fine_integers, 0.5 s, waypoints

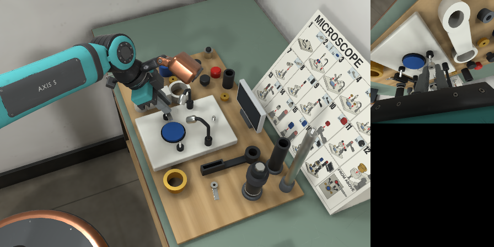R 517 320 90, 49 -6 -87, 13 99 0, 16. Camera 488 -284 864, 8 57 -82, 99 -14 -1
51716,31953,8988,1650,26150,-462,1586

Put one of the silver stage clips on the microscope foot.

51743,31894,8084,1731,26151,-488,44
